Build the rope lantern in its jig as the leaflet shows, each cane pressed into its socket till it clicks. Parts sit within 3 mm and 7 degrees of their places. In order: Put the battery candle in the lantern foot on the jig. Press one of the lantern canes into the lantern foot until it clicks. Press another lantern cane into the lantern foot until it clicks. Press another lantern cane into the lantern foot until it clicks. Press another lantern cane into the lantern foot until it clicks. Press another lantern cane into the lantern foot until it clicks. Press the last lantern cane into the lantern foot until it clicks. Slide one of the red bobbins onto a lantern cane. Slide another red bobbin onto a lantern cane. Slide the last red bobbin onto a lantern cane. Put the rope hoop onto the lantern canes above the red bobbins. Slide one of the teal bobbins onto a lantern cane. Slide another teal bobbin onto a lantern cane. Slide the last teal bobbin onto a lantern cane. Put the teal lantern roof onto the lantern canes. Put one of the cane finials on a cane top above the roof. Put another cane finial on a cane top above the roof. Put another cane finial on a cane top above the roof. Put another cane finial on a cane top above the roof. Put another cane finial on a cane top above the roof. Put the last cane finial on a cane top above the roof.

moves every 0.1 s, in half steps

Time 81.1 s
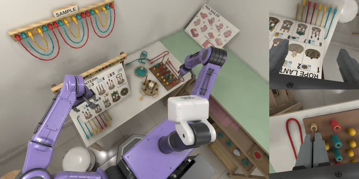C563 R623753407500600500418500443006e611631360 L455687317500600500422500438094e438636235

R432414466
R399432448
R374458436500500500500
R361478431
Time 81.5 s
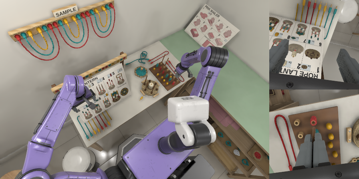C563 R609743400501600500418501443006e602621351 L454687317500600500422500438094e438636235

R356494428
R355504426
R357512428
R367516430
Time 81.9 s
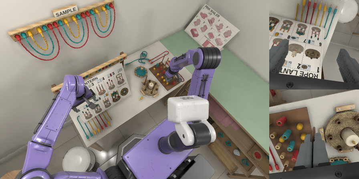C563 R588743390501600500418501443006e589617346 L454687317500600500422500438094e438636235

R391514443
R417512456
R450508474
hold
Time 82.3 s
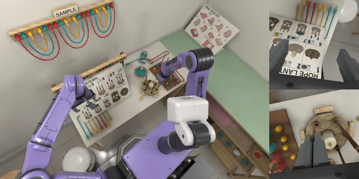C563 R575744383501600500418501443006e581616343 L454687317500600500422500438094e438636235

R490502495
hold
hold
hold
R500512500
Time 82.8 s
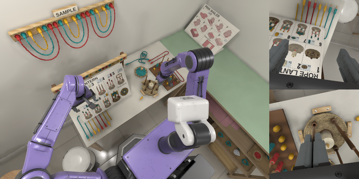C563 R574745383500600500418500443006e580616343 L454687317500600500422500438094e438636235

R500524500
R501536497
R500542500
R500540500
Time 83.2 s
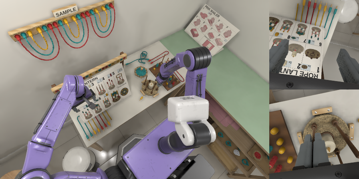C563 R574750383500600500418500443006e580618346 L454687317500600500422500438094e438636235

R500534500
R499524498
hold
hold
